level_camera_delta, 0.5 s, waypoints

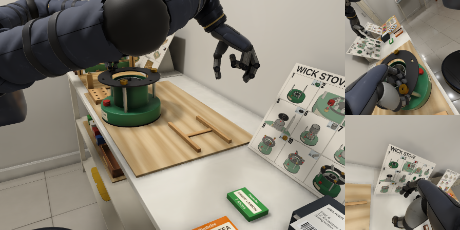R 162 217 695, 0 100 1, 99 0 -13, 56, tips 15 11 124, 24 82 125, 6 82 126, -10 40 66, -21 39 60. L -239 295 1033, -1 100 -1, -57 0 82, 27, tips 15 -26 124, 24 -68 126, 6 -68 125, -10 -42 57, -22 -41 51. Base. Camera 479, 1 43 90, 100 -2 0

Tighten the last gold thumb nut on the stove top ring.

R500501499t500500500i500500500m500500500l500500500 L500499497500405499501t500501500i500499500m500500500r500503507l501503506 B500500500
